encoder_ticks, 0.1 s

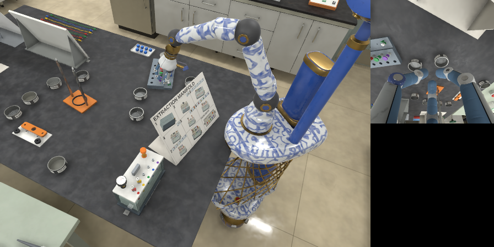R joints 33 21 -15 98 15 48 -83, 439 -351 1070, 24 -11 -96, 87 47 16, 18, tips 0 -17 146, 15 8 146, -15 9 147. Torso joints 574. Base. Camera 706 596 1924, -25 -58 -78, -94 35 4
2427,2289,1875,3165,2218,2593,1104,18,0,-17,146,15,8,146,-15,9,147,574,0,0,2048

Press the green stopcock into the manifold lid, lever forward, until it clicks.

2507,2327,1891,3166,2262,2550,988,19,0,-17,146,15,8,146,-15,9,147,574,0,0,2048
